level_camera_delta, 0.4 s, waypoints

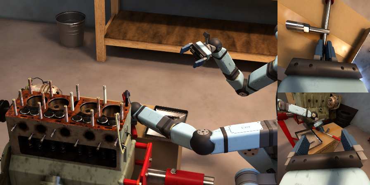R 267 1117 1989, -80 7 -60, -59 -33 74, 94. L -17 1348 1794, -11 74 66, 99 0 16, 12. Camera 2032, 1 56 83, 100 -2 0

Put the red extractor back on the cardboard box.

R500500500 L490490515496482498488
